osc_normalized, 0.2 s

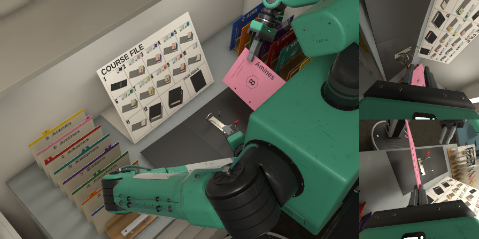R 485 -373 1038, -15 66 -74, 15 75 64, 2. L 348 -95 990, 79 -44 -43, 51 8 86, 28. Base. Camera -86 574 2086, 42 -43 -79, -72 -70 0

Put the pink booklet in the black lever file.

[0.000, 0.199, -0.033, -0.001, 0.000, -0.007, 1.00, -0.093, -0.154, -0.067, -0.282, -0.145, 0.014, 0.49, 0.000, 0.000, 0.000]
